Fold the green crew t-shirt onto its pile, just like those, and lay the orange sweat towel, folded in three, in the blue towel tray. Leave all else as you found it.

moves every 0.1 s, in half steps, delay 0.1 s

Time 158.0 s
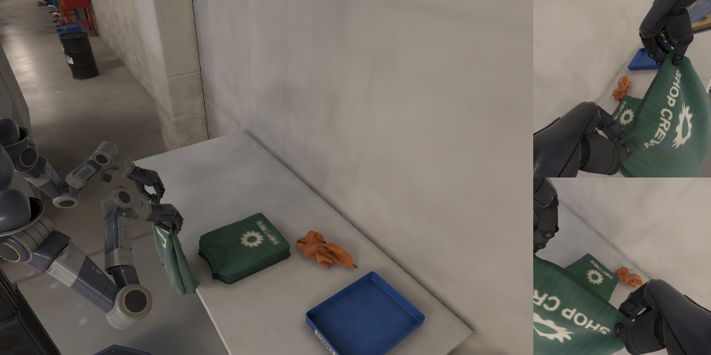C536 R418714468509599507581489557003t514543622i519561626m503560625r488555622l473555610e413697379 L394714507511599500401511501000t521455622i517438626m504442624r487446622l472445609e304717518

hold
hold
hold
hold
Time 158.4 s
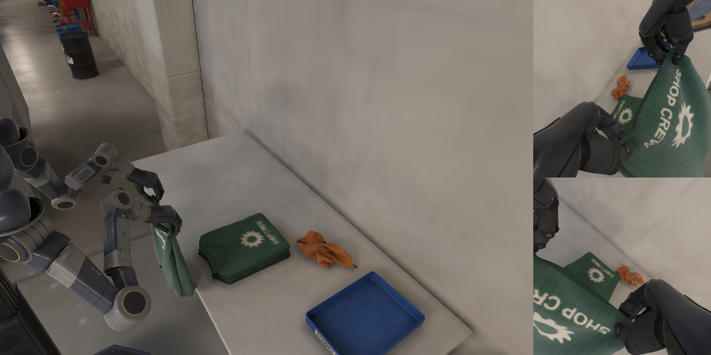C536 R417715467508599506581490557003t514543622i519561626m503560625r488555622l473555610e413697379 L393715507511599500401511501000t521455622i517438626m504442624r487446622l472445609e304717518

hold
hold
hold
R498504499 L497504498
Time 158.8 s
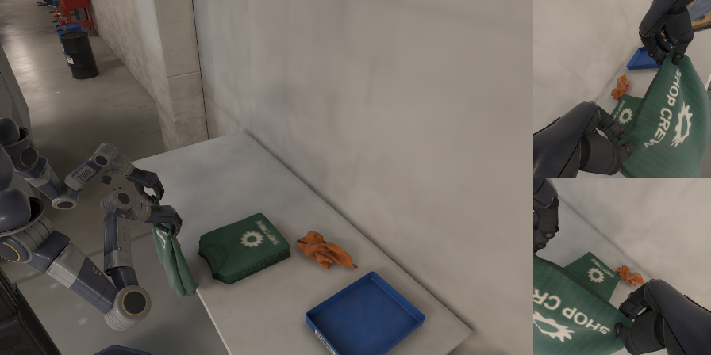C536 R417715467508599506581490557003t514543622i519561626m503560625r488555622l473555610e413697379 L393715507511599500401511501000t521455622i517438626m504442624r487446622l472445609e304717518

R498514499e503512502 L497514498e502514504
R497528498e505526504 L498528499e504528508
R496538499e503540502 L497538500e502538504
R497548500e497544500 L497548500e497544495
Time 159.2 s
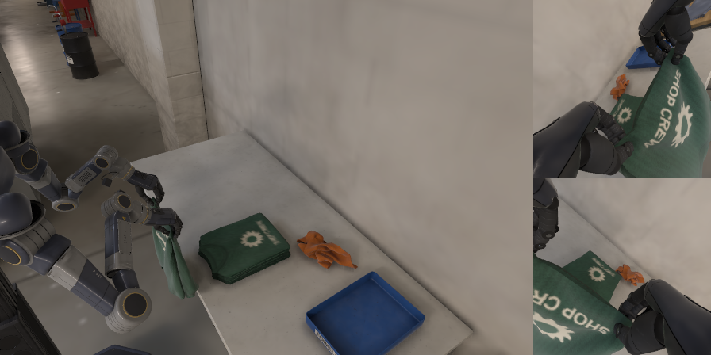C536 R417720467508599506581490557003t514543622i519561626m503560625r488555622l473555610e413703379 L393720507511599500401511502000t521455622i517438626m504442624r487446622l472445609e304723518

R498552499e496546499 L498550499e496546492
R498546499e497544498 L498548499e498544496
R498540499e500542500 L497542498e500540500
R498538499e502540501 L497538498e503540502
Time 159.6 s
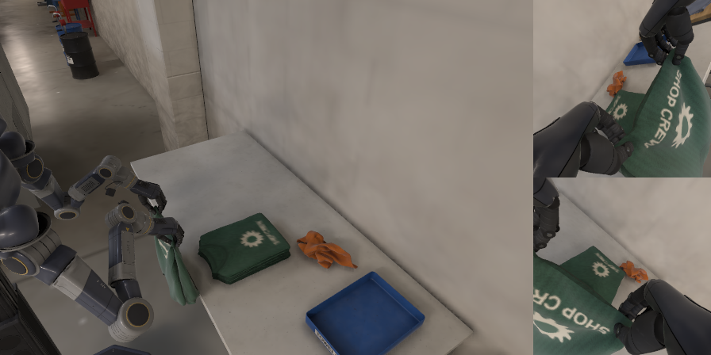C536 R417731467508599506581490558003t514543622i519561626m503560625r488555622l473555610e412713379 L393731507511599500401511501000t521455622i517438626m504442624r487446622l472445609e303733516

R498538499e502540501 L498538499e503540505
R498540499e500542503 L498540499e502540504
R498540499e500542503 L497542500e502540501
R498540499e502540501 L497538500e502540504
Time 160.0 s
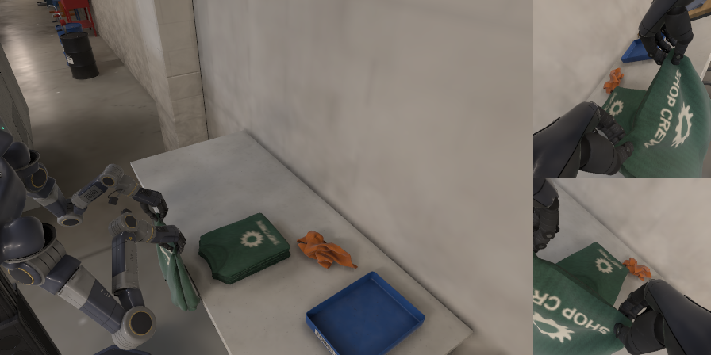C536 R417740467508599506581490558003t514543622i519561626m503560625r488555622l473555610e413722379 L393740507511599500401511501000t521455622i517438626m504442624r487446622l472445609e303742516

R497538498e502540501 L498538499e502540504
R497538498e500540503 L497538498e503538505
R498530499e505538507 L497530498e507536511
R498518499e507526508 L498516499e509524515
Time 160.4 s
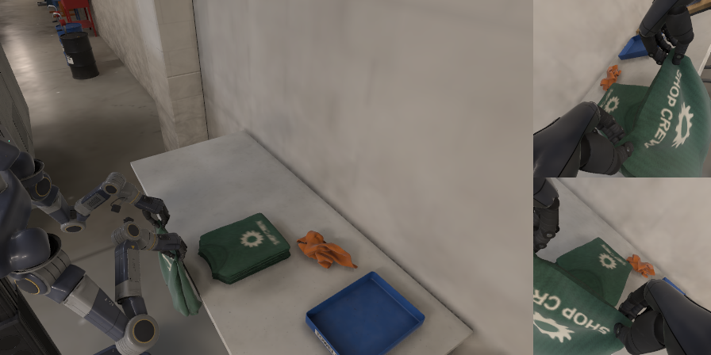C536 R417749467508599506581490557003t514543622i519561626m503560625r488555622l473555610e413731379 L393749507511599500401511501000t521455622i517438626m504442624r487446622l472445609e303751517

hold
L497500500
hold
hold
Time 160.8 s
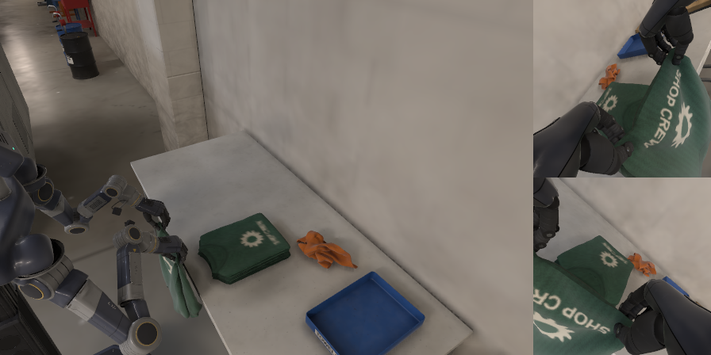C536 R417750467508599506581490557003t514543622i519561626m503560625r488555622l473555610e413732379 L393750507511599500401511502000t521455622i517438626m504442624r487446622l472445609e304752518

hold
hold
hold
hold
hold
R498498499
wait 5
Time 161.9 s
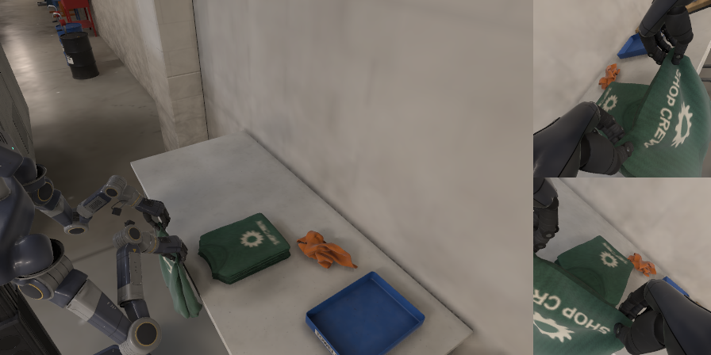C536 R417750467508599506581490557003t514543622i519561626m503560625r488555622l473555610e413732379 L393750507511599500401511501000t521455622i517438626m504442624r487446622l472445609e304752518

hold
B501500500
B506500500
B514500500
B523499500
B531499500
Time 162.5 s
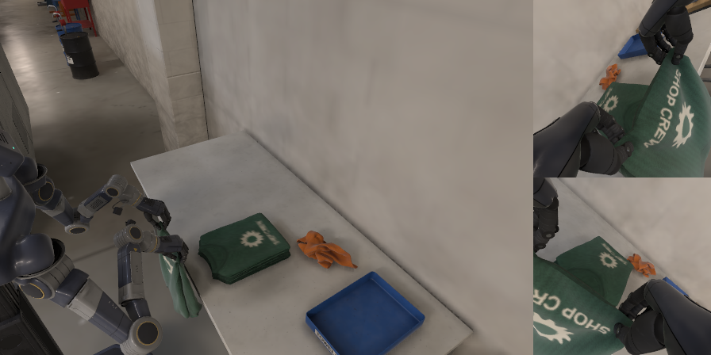C536 R421750470509599506581489557003t514543622i519561626m503560625r488555622l473555610e418732382 L397750509511599500401511501000t521455622i517438626m504442624r487446622l472445609e309752521

B538499500
B545499500
B550499500
B553499500
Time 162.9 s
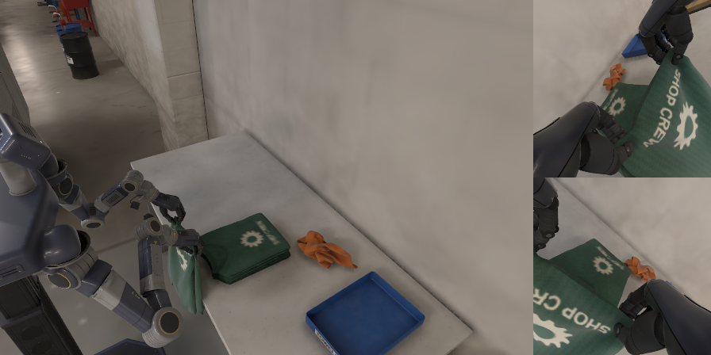C536 R438750480508599506581490557003t514543622i519561626m503560625r488555622l473555610e435732392 L415750519511599500401511501000t521455622i517438626m504443624r487446622l472445609e325752531

B555499500
B556499500
B556499500
B554499500
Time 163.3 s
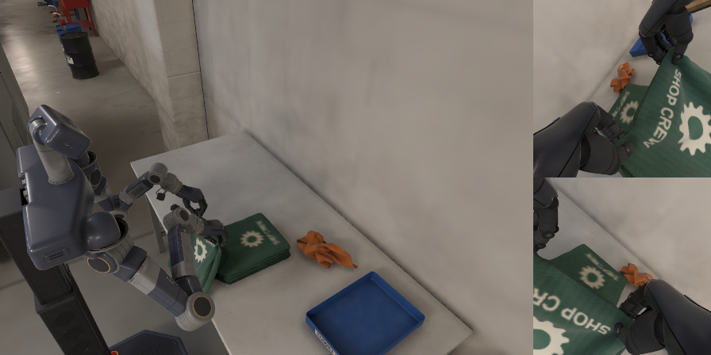C536 R457750491508599506581490557003t514543622i519561626m503560625r488555622l473555610e456732405 L433750531511599500401511501000t521455622i517438626m504443624r487446622l472445609e346752543

B551499500
B547499500
B541499500
B533499500
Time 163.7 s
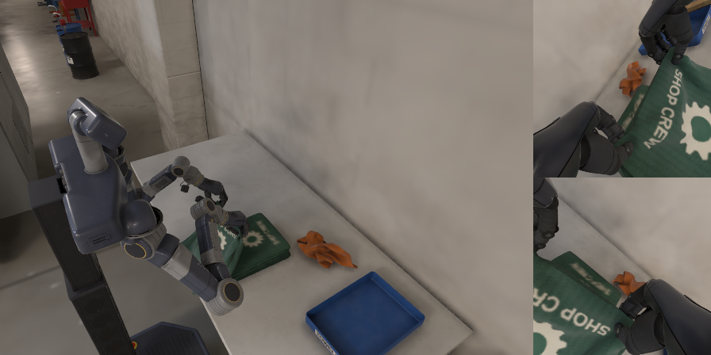C536 R476750502508599506581490557003t514543622i519561626m503560625r488555622l473555610e473732415 L452750542510599500401510501000t521455622i517438626m504443624r487446622l472445609e364752554

B526499500
B518500500
B509500500
hold
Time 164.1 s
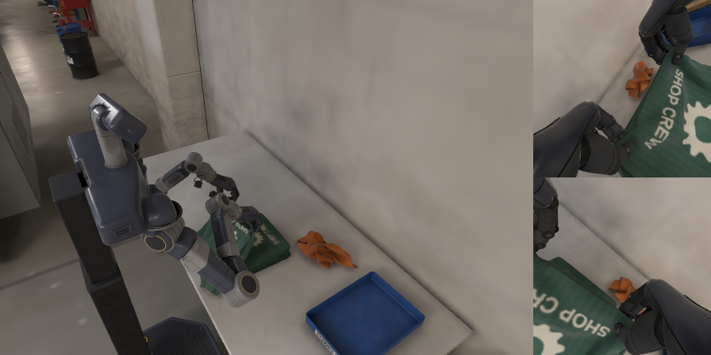C536 R484750507508599506581490557003t514543622i519561626m503560625r488555622l473555610e481732420 L461750547510599500401510501000t521455622i517438626m504443624r487446622l472445609e371752558

hold
hold
hold
hold
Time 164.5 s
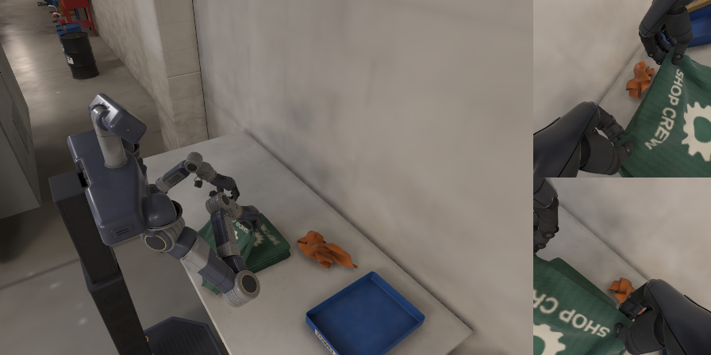C536 R484750507508599506581489557003t514543622i519561626m503560625r488555622l473555610e481732420 L460750547511599500401511501000t521455622i517438626m504443624r487446622l472445609e371752558

hold
hold
hold
R502502501499500502500 L502502501
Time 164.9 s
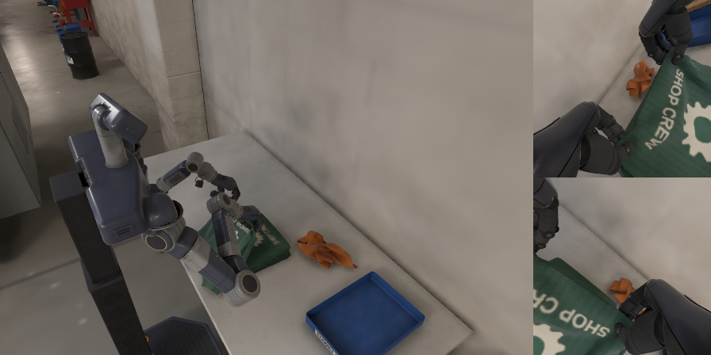C536 R484750508508599506581490558003t514543622i519561626m503560625r488555622l473555610e481732420 L461750547511599500401511501000t521455622i517438626m504443624r487446622l472445609e371752558

R509506505 L509506505500500503500
R514510508498500503500 L514510508501500506500
R517514511496500505500 L518514509499500507500
R519516512496500505500 L520516510499500507500
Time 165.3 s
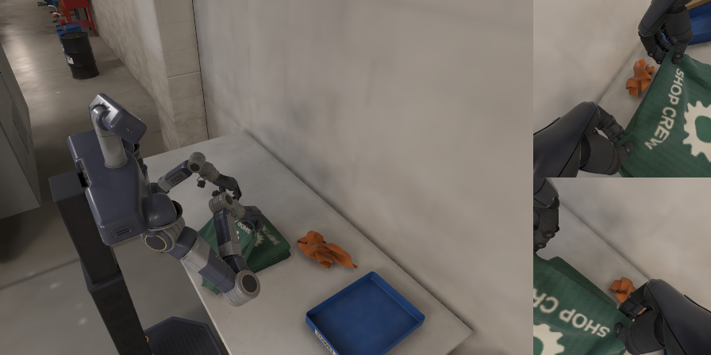C536 R487752509506600504581493558003t514543622i519561626m503560625r488555622l473555610e481732421 L463752549508600500400508501000t521455622i517438626m504443624r487446622l472445609e374750561

R520516510496502505500 L520518510499500507500
R520518510495502506500 L520518510501500506500
R521518512495500506500 L520518510501500506500
R521518512497500508500 L519518512501500508500
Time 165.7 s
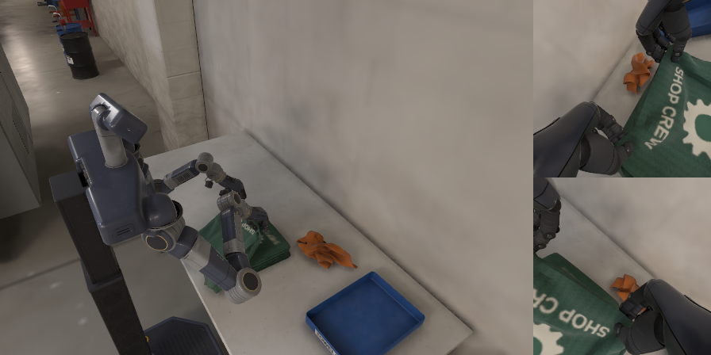C536 R491756512501600501582499558003t514543622i519561626m503560625r488555622l473555610e482732423 L468756551502600500400502501000t521455622i517438626m504443624r487446622l472445609e377748564

R521518512496500505500 L519518512501500508500
R519518512496500505500e510492510 L520518510499500507500
R519518512496500505500 L520520510499500507500
R520520510495500506500 L520520510501500506500
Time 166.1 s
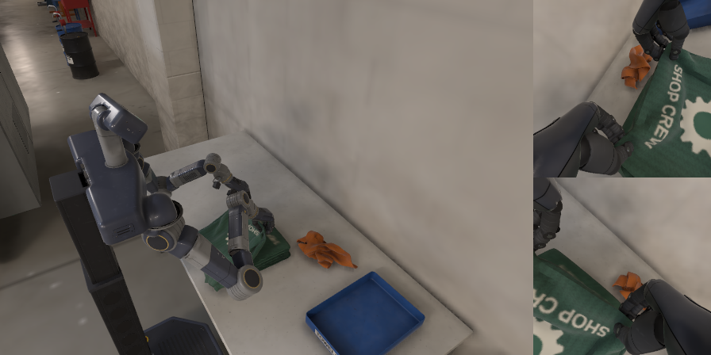C536 R496761514497600498582504558003t514543622i519561626m503560625r488555622l473555610e483730425 L472761554496600500400496501000t521455622i517438626m504443624r487446622l472445609e382746567

R520520510495500506500 L520518510501500506500
R517520511496502505500i501478492 L519520512501500508500
R517520511496502505500 L517520511501500508500
R519520512497500508500 L518520509499500507500
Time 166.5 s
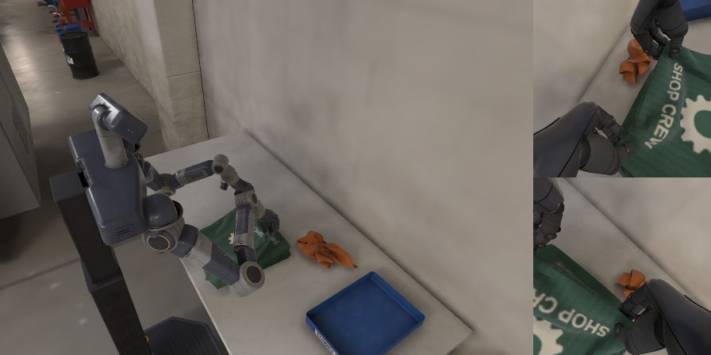C536 R501766517491599493581511557003t516542622i524560626m503560625r488555622l473555610e484730428 L477766557489599500401489502000t521455622i517438626m504443624r487446622l472445609e386743569

R520520510497500508500t503529485m501489495r500497500 L520520510499500507500
R518520509495500506500 L519520512501500508500
R517520511496500505500l500499500 L517520511502500507500
R517522511496500505500 L517522508501500506500
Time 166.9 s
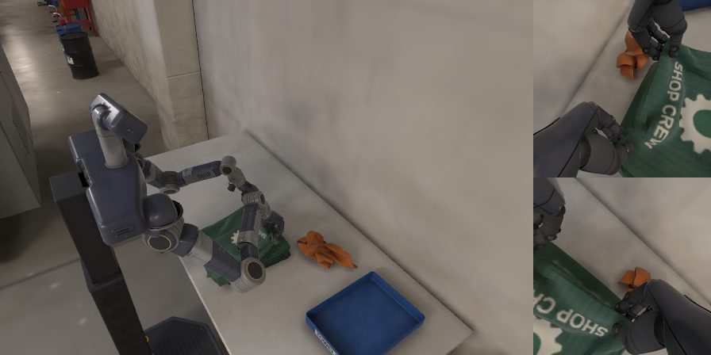C536 R505771520486599490581517557003t517541623i525559626m504559625r487554623l473555610e485729432 L481771559483598500402483502000t521455622i517438626m504443624r487446622l472445609e391740570

R518522509495500506500 L517522508499500507500
R517522511495500506500e508488519 L518522509501500508500
R517522511496500505500 L517522511501500508500
R514520508496500505500 L515520510501500506500
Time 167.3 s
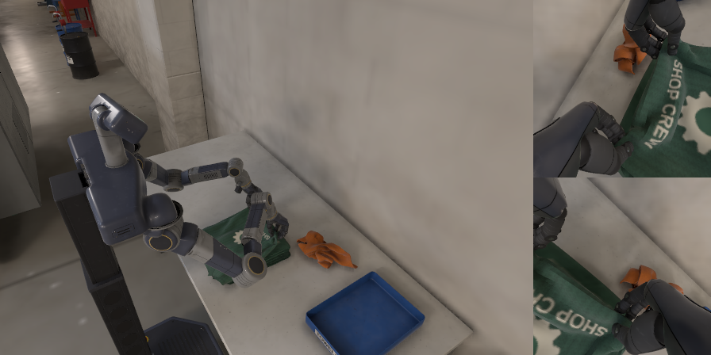C536 R508775522482597487580523556003t517541623i525559626m504559625r487554622l473554610e486727436 L485775561477597500403477502000t521455622i517438626m504443624r487446622l472445609e397737570

R512518507498500506500 L512518507501500506500
R509514505499500504500 L508514506
R508510503498500503500 L508510503500500503500
hold
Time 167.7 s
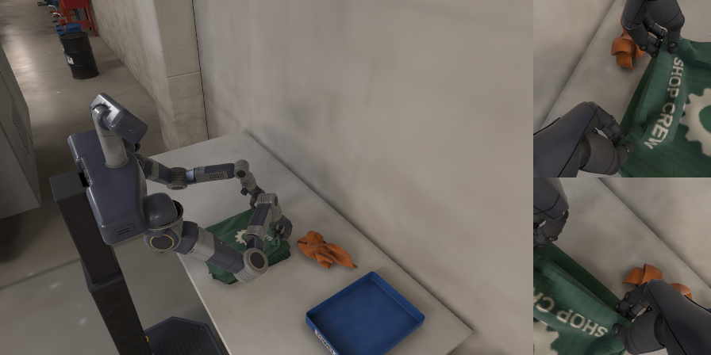C536 R511780523477596484578528555003t517541623i525559626m504559625r487554622l473554610e487727439 L488780563473596500404473502000t521455622i517438626m504443624r487446622l472445609e400736570

R500500500t503530484 L500500500
hold
R498498499
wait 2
R500502500 L500502500
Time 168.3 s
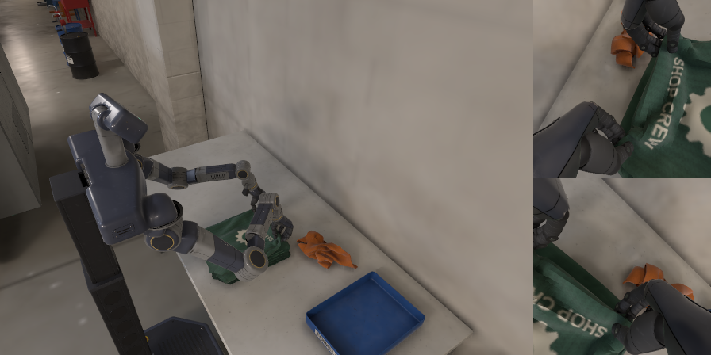C536 R511780524477596484578528555003t517541623i525559626m504559625r487554622l473554610e487727439 L488780563473596500404473502000t521455622i517438626m504443624r487446622l472445609e400736570

R503504502499500502500 L502504501500500503500
R506506505496500505500 L505506504501500506500
R509508505496500505500 L509508505499500507500
R509510505496500505500 L511512506499500507500
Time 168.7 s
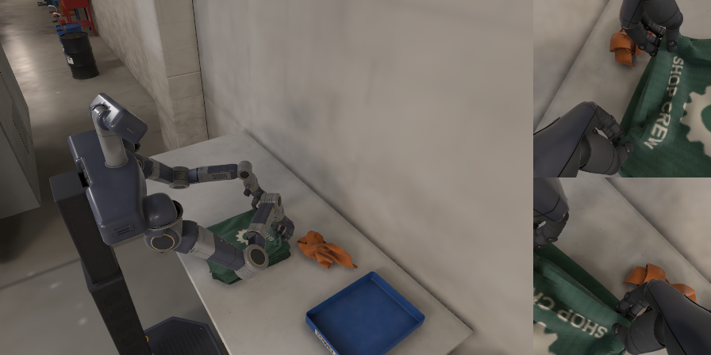C536 R513781525475595482578531555003t517541623i525559626m504559625r487554622l473554610e487726442 L489781564469595500405469502000t521455622i517438626m504443624r487446622l472445609e403734570

R509512505495500506500 L511512506501500508500
R508512506495500506500 L511512506501500508500
R511512506496500505500 L509512505501500506500
R511510506496500505500 L508510506501500506500
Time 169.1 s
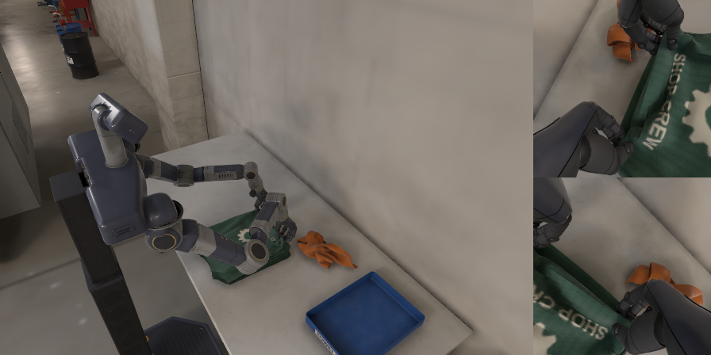C536 R516785526470593478576537554003t517541623i525559626m504559625r487554622l473554610e487725447 L492785565463593500407463502000t521455622i517438626m504443624r487446622l472445609e408731569

R508508506496500505500 L506508505501500506500
R505508504498500503500 L506506502501500506500
R503506502498500503500 L503506502
R503502500 L502504501
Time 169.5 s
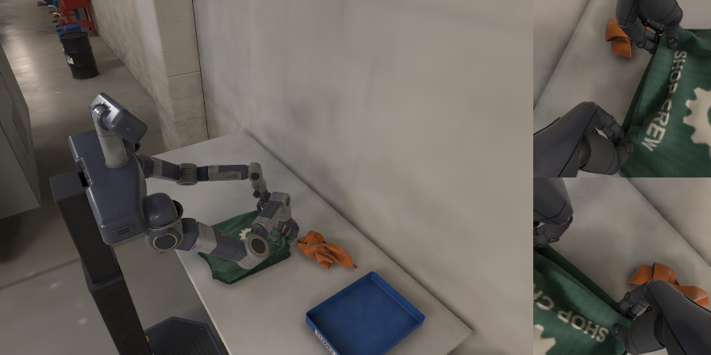C536 R517786527467591476575541553003t517541623i525559626m504559625r487554622l473554610e487723450 L493786566460592500408460502000t521455622i517438626m504443624r487446622l472445609e412729567

hold
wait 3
R500500500t502528486i495481492m501490496 L500500500t498478488i502521492
R502498501501500498500t500514494i495489496m501495498r500502499l500504500 L502498501t496491496i502515495m500502499r500497500l500497500
R503496502502500497500t499498500i496498498m500500499r500506499l499508500 L503496502500500497500t494506501i502505498m500498500r500494500l500494500
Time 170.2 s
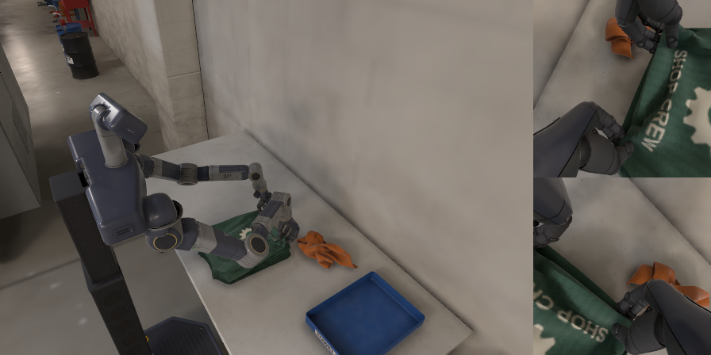C536 R517786527467591476575541553003t517541623i525559626m504559626r487554622l473554610e487723451 L493786566460592500408460501000t521455622i517438626m504443624r487446622l472444609e413728567

R503496502t498492501i497501499m500502499r500507499l500508500 Lt494513502i502501499m500495501r500492500l500493500
R502498501502500497500t499488501i498505499m500505499r500510500l500506500 L502498501500500497500t493515502i503497500m500493501r500492500l500492500
R502496501t499490501m500504500r500505500l500505500 L502496501501500496500t495512501i503496500m500495501
R501496498501500498500t500488501i499507500m500506501r500506500l500507500 L499496502t497511500i502493500m500495500r500494500l501494500
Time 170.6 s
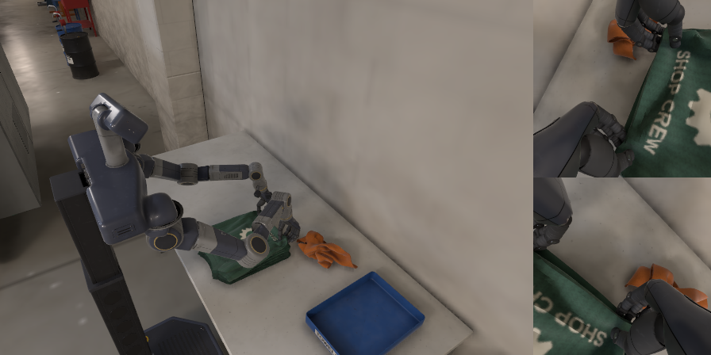C536 R518786528469592478575538553018t515530624i521563625m504563625r487564622l472563610e487723450 L495786567462593500407462502019t515471624i521437625m504436625r487436622l472435609e412729568

R500494500501500498500t500495500l500506500 L499496502500500497500t500504500i500496500
R500496500502500497500t500496500i500505500m500506500r500506500l500507500 L500496500500500497500t501503500i499494500m500495500r500494500l500494500
R502496501t500499500 L502496501t501502500i499496500m500495500r500495500l500494500
R502496501501500498500t500496500i500505500m500506500r500506500l500506500 L502496501500500497500t501504500i500495500m500494500r500494500l500494500
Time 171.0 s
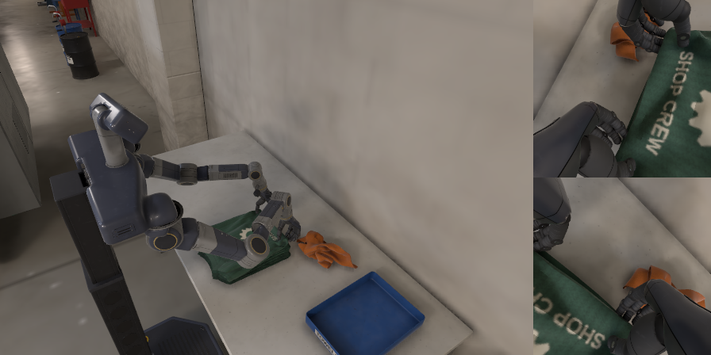C536 R519785528470593479576536554030t515524624i521569625m504569625r487569622l472571610e487723450 L495785567464593500407464501029t514476624i521431625m504432625r487431622l473429609e412729568

R502496501502500497500t500497500m500503500 Ll500496500e501494506
R500496500t500494500i500506500m500505500r500506500l500506500 L500496500500500497500t500506500i500495500m500495500r500495500l500495500
R502496501501500498500t500497500i500503500m500503500r500503500l500503500 L503494502501500496500t500504500
R506492505504500495500t500496500i500504500m500504500r500504500l500504500 L509490505501500493500t500504500i500496500m500496500r501497500l500496500
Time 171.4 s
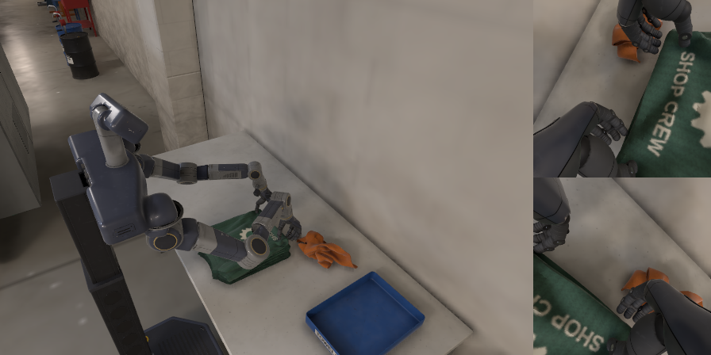C536 R520785529472594480577534554041t515519624i521575625m504575625r487576622l472578610e488723450 L496785568466594500406466502041t515482624i521425625m504425625r487424622l472422609e411728569

R514486508506500492500t500497500i500503500m500503500r500503500 L514486508500500490500t500504500i500496500m500496500r501497500l500497500
R518480509508500486500t500496500i500503500m500503500r500503500l500503500e507490495 L516480512500500484500l500497500
R519474512511500483500i500503500m500503500r500502500l500503499 L517474514499500482500r500497500
R512470504511500486500 L508470509501498483500i500499500
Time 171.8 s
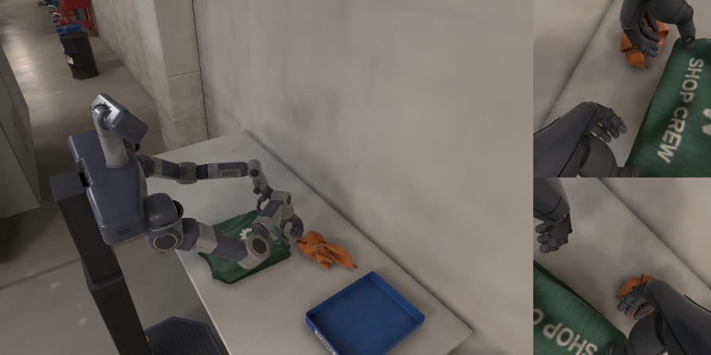C536 R523782531479597485579526556048t515516624i521578625m504578625r487579622l472581610e489722448 L500782570474597500403474501048t515485624i521422625m504421625r488421622l472419609e410728570

R504468495509500489500r500501500 L499468504501496486500
R501468488507500491500 L491468505500494487500
R501466486507502491500 L485466509500494487500t500501500i500499500m500499500l500499500
R501466483505502491500 L480464510501494488500
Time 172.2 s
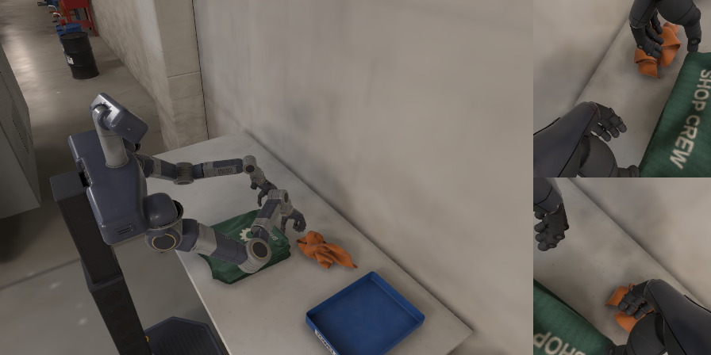C536 R526775530488599492581515557050t515515624i521580625m504580625r487580622l472582609e489723442 L500775572485599500401485498049t515485624i521421625m504421625r488420622l472418609e404731572

R498464480505500491500 L476464512500494490500
R494462475506500492500 L470464515500494490500
R492462468506500492500t500499500r500501500e501500460 L465462516500494490500
R489464466506500492500e499500459 L462464513500494490500
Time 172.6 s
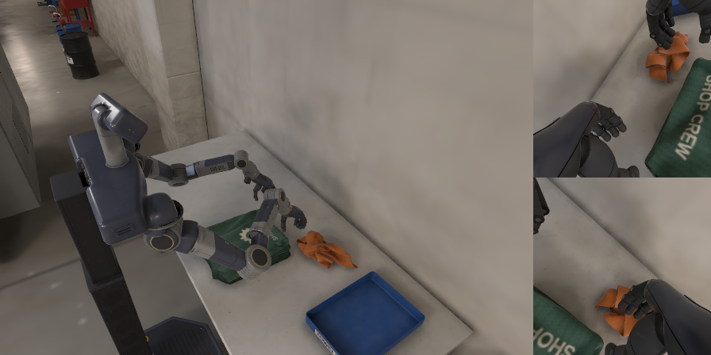C536 R525767526494600496582507557050t515514624i521580625m504580625r487580622l472582609e489723434 L495767575494600500400494493051t515486624i521420625m504420625r488420622l472418609e396735574

R486468466503500492500 L462468513501496493500
R485474470504500495500 L466474511501496496500
R487480477502500497500 L471480508501498496500
R493490487 L485488503500500497500
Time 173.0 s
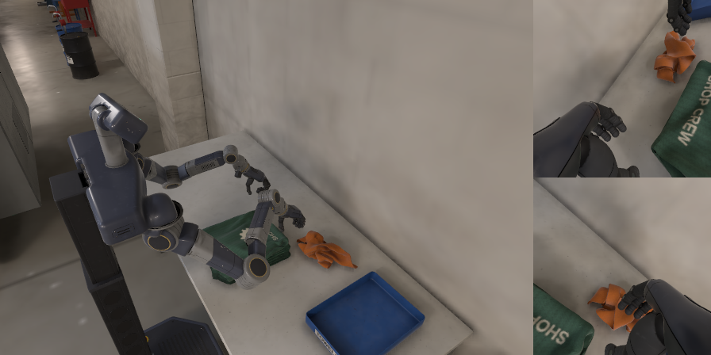C536 R523761519499600500582501557051t514514624i521580625m504580625r487581621l472582609e488725427 L488761578499600500401499490051t515486624i521420625m504420625r488420622l472418609e389738574

L494496501
R498500499500500500500
hold
R497498498500498500500 L496498499
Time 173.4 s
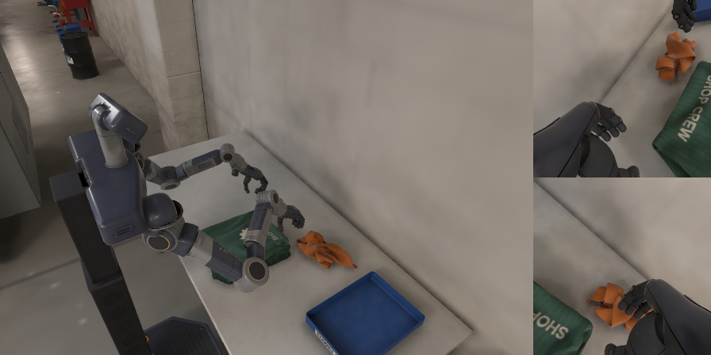C536 R523760518500600500582500557051t514514624i521580625m504580625r487581621l472582609e488725426 L487760578500600500400500490051t515486624i521420625m504420625r488420622l472418609e389738574

R494498488500492500500 L486498499500504500500e491498505
R493498477500488500500 L472500501500510500500e479502507
R488498463500480500500 L458500502500514500500
R483500454500474500500 L448500505500518500500
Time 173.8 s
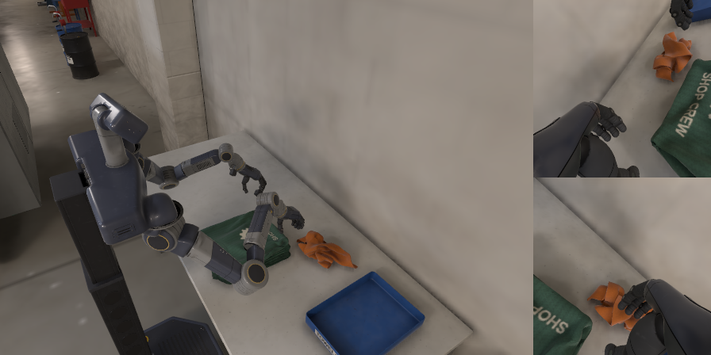C536 R521760514500600500576500565051t514514624i521580625m504580625r487581621l472582609e486726421 L481760579500600500400500497051t515486624i521420625m504420625r488420622l472418609e384739574

R479500448500470500500e478502440 L441500504500522500500
R478502444500468500500e475500437 L438502502500524500500
R478502444500468500500e473500441 L436502501500524500500
R475504447500468500500e472500445 L437502499499524502500
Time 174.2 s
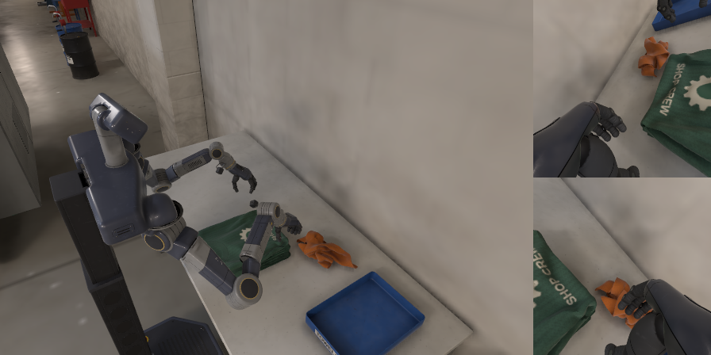C536 R518760503501600500561500579051t514514624i521580625m504580625r487581621l472582609e480726407 L470760580501600500401500512051t515486624i521420625m504420625r488420622l472418609e374743572

R474504449500466500500 L440504499499524502500
R472504448499466502500 L441506497500524500500
R468504450499468502500 L442504493500524500500
R466504453500468500500 L443504491499524502500
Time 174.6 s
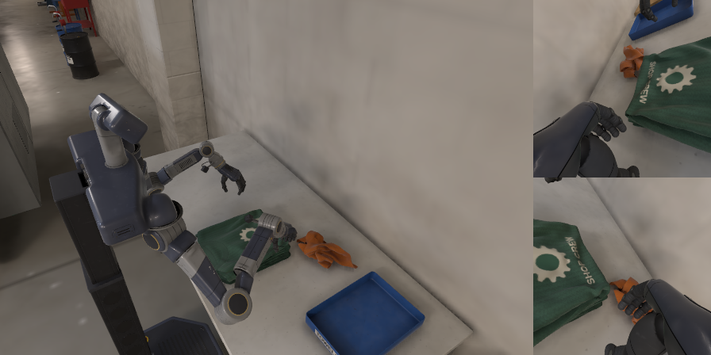C536 R511761491501600500537500593051t514514624i521580625m504580625r487581621l472582609e473726396 L456762579501600500405501532051t515486624i521420625m504420625r488420622l472418609e366745569

R465508454499468502500 L445506490499524502500
R463508456499466502500 L446510488500524500500
R462510458500466500500 L447512487500524500500
R461514459500468500500e471496472 L448514485499522502500e475506483
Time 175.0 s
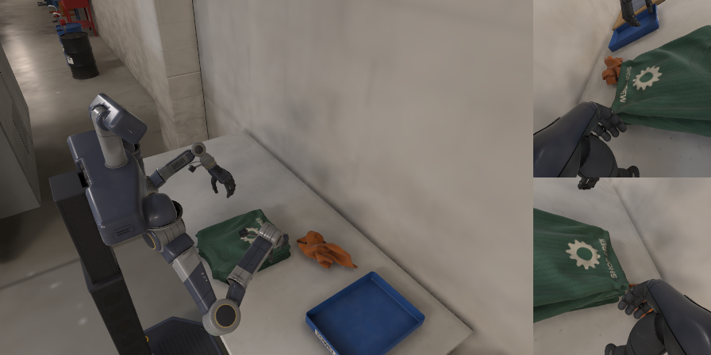C536 R504763482501600500516500599051t514514624i521580625m504580625r487581621l472582609e465727389 L445763577501600500412501547051t515486624i521420625m504420625r488420622l472418609e361748564

R459518458499468502500 L450518483500522503500e475506480
R459522458499466502500 L450522483502524501500e477510474
R459526458500466500500 L448526482500524500500e479512471
R458526460500468500500 L449526481499524502500
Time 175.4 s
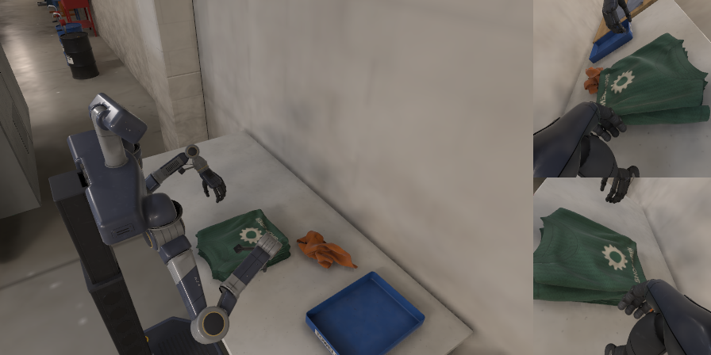C536 R496768473500600500490500600051t514514624i521580625m504580625r487581621l472582609e458726383 L434768573501600500421500562051t515486624i521420625m504420625r488420622l472418609e355750558

R458524462499470502500 L455524480499522502500
R462524468499474502500 L462524480500518500500
R470522474500480500500 L470520484500514500500
R478514480500484500500 L476516489499512502500e486500492
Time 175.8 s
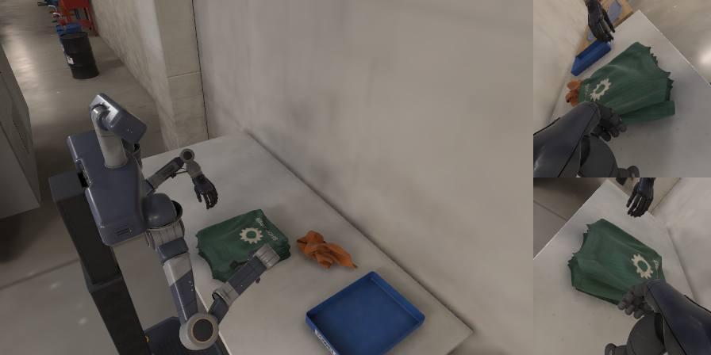C536 R487774465501600500468500595051t514514624i521580625m504580625r487581621l472582609e452727380 L425774569501600500432501574051t515486624i521420625m504420625r488420622l472418609e353753551

R487506490 L487508495e488496503
hold
L498500499
hold
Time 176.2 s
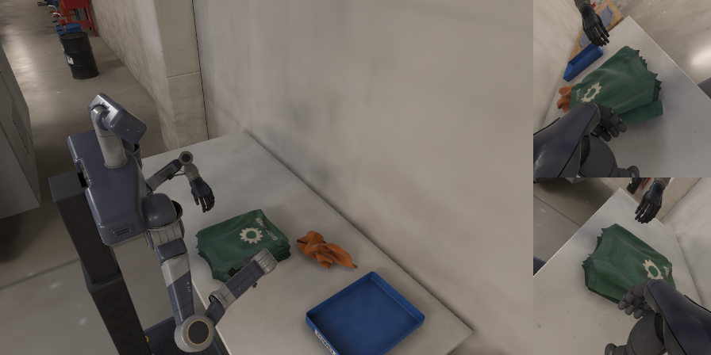C536 R485775464500600500465500594051t514514624i521580625m504580625r487581621l472582609e451727380 L423775568500600499435500576051t515486624i521420625m504420625r488420622l472418609e351753551

R498500499500498500500t501502500r500499500l501499500 Lt501499500r500501500l500501500
R497500498503498502500t501501500i500499500m500499500 L496500499500500497500i500501500m500501500
R494502498506500502500t500503500i500497500m500497500r500496500l500497500 L494502498497500495500t500497500i500504500m500504500r500503500l500503500
R494504498510502503500t500506500m500498500 L494506495492500494500t500493500i500503500m500502500l500503500
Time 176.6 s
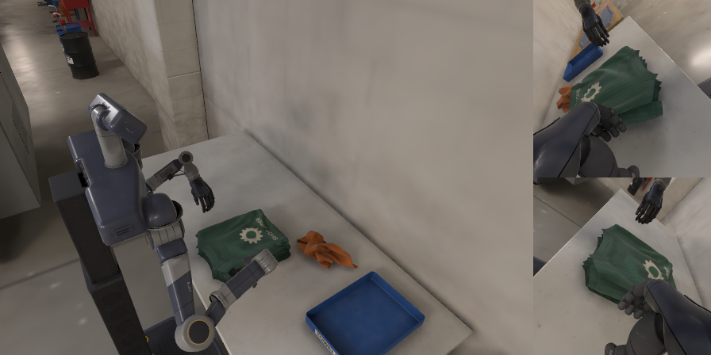C536 R485775464499600501464498593050t515515624i521579625m504579625r487580622l473582609e450728380 L423775568501600499435502576050t515485624i521421625m504420625r488421622l472419609e351753550

R491506498512502504500t500503500i500497500m500497500l500495500 L492508494489500491500t500497500i500503500m500503500r500503500l500503500
R491508498513500505500i500499500m500499500r500496500 L492510494487500490500i500501500m500501500r500504500l500504500
R491508498515500507500t501510498i500494499m500496499r500494500l500494500 L492512494489498489500t501491499i500506500m500504500r500506500l500506500
R490510497516500505500t500502500i500497500m500497500r500497500 L492514494489498489500t500498500i500503500r500504500l500503500
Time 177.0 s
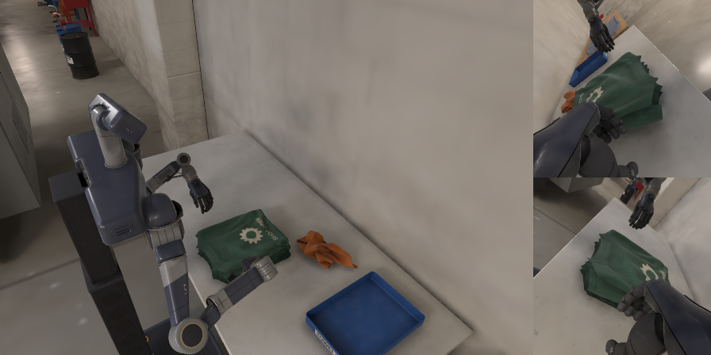C536 R483777464495599513465487593040t515520624i521575625m504576625r487574622l472576609e445731380 L422777566509599490435514575040t515480624i521425625m504424625r488426622l472424609e351755544

R490512497516500505500t500503500i500496500m500495500r500495500l500494500 L492516491487500490500t500497500i500504500m500505500r500506500l500505500
R488512499515500507500t499501501i500497501m500496501r500495500 L492516491487500490500t499498501i500504500m500505500r500505500l500505500
R490512500513502505500t500503500i500492500m500495500l500495500 L492516491489500489500i500504500m500505500r500506500l500505500
R490512500515502504500t500504500i500496500m500495500r500495500l500496500 L492518491489500489500t500497500i500504500m500505500r500505500l500505500
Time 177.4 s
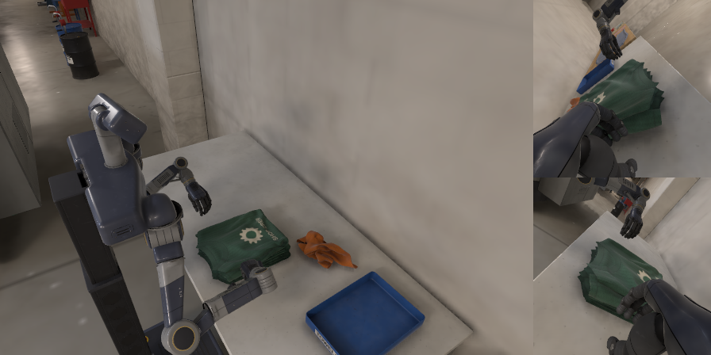C536 R481779464491597524467474591031t515524624i521569625m504570625r487568622l472569609e439735382 L421781564517597481436526572030t515476625i521431625m504431625r488433622l472430609e353757538

R488512499516500505500t500504500i500495500m500495500r500495500l500495500e481510505 L493518489487500490500t500495500i500504500m500505500r500506500l500505500
R488514499515500507500t500504500i500496500m500495500r500495500l500495500e487504500 L493518489487500490500t500495500i500504500m500505500l500505500
R488514499515500507500t500507500i500496500m500495500r500495500l500495500e491500498 L493520492489498489500t500492500i500508500m500505500r500506499l501506500
R487514500516500505500t500504500i500495500m500495500r500495500l500496500e498494493 L495520491489498489500t500495500i500504500m500505500
